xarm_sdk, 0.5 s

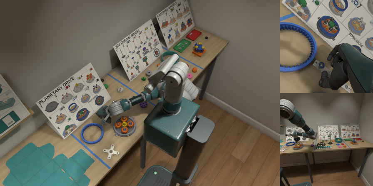R 493 -12 28, -1 1 -100, 100 2 -1, 19, tips 17 23 106, 17 71 108, 7 43 74, -10 40 66, -21 39 59. Base. Camera -150 525 1351, 34 -51 -79, -83 -56 0
arm.set_servo_cartesian([493.3, -12.4, 28.1, -179.6, -0.5, 90.9])
arm.set_gripper_position(166)
arm.move_thumb(16.7, 23.3, 106.4)
arm.move_index(16.7, 70.7, 107.9)
arm.move_middle(6.5, 43.3, 74.2)
arm.move_ring(-9.6, 40.0, 65.5)
arm.move_little(-21.2, 39.3, 59.3)
base.move(0.0, 0.0, 0.0)

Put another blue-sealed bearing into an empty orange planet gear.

arm.set_servo_cartesian([494.5, -10.0, 13.9, -179.7, -0.5, 91.0])
arm.set_gripper_position(167)
arm.move_thumb(16.4, 23.1, 106.4)
arm.move_index(16.4, 70.7, 107.8)
arm.move_middle(6.5, 43.4, 73.5)
arm.move_ring(-9.6, 40.0, 64.8)
arm.move_little(-20.7, 39.3, 59.8)
base.move(0.0, -0.1, 0.0)
